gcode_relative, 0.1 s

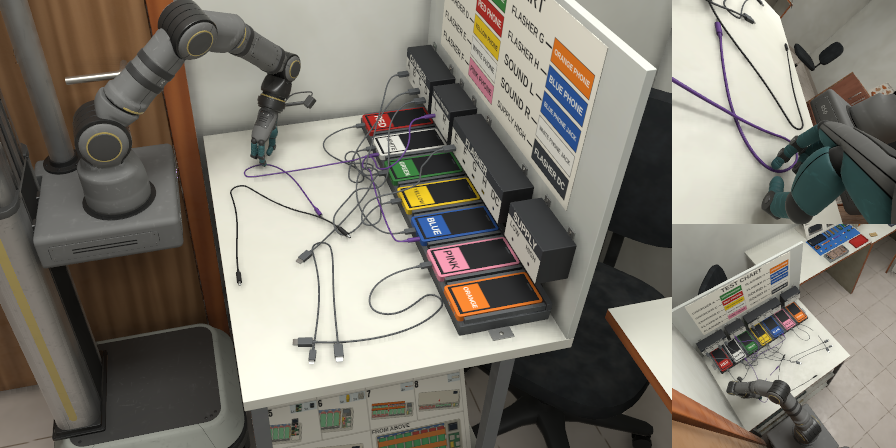R 380 116 813, -5 4 -100, -66 -75 0, 7, tips 14 24 91, 18 50 105, 5 36 63. Base. Camera 253 -1234 1760, 16 74 -65, 97 -22 -1

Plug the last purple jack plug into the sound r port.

G91 G1 X-1.8 Y4.8 Z0.0 A0.8 B0.7 C0.4 S6.9
